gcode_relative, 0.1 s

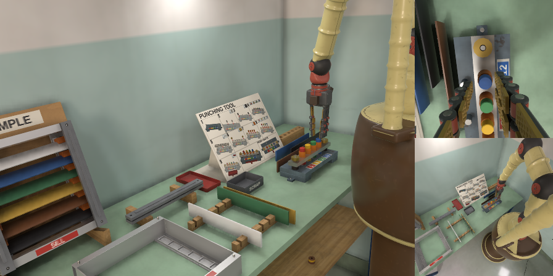R 507 -51 959, -1 0 -100, -94 -34 0, 33. Base. Camera -640 997 1483, 86 -40 -33, -44 -89 -7

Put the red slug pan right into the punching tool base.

G91 G1 X-0.8 Y20.6 Z4.6 A0.0 B-0.2 C-6.5 S33.3
